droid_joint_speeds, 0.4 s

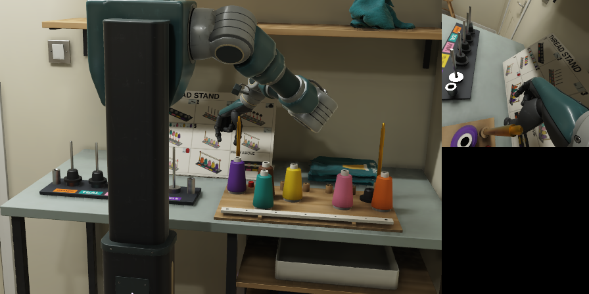R joints 46 35 -47 82 76 -66 -29, 584 -94 148, -10 5 -99, 53 85 -1, 34, tips 15 13 124, 15 80 125, 7 44 74, -10 40 66, -22 39 59. Torso joints 832. Base. Camera -1193 -333 602, 96 14 -26, 15 -99 2

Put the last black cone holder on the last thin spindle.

[-0.36, 0.50, 0.15, 0.39, -0.40, 0.40, 0.36, 0.64, 0.000, 0.000, 0.000, 0.000, 0.000, 0.000, 0.000, 0.000, 0.000, 0.000, 0.000, 0.000, 0.000, 0.000, 0.000, 0.000, 0.000, 0.000, 0.000]
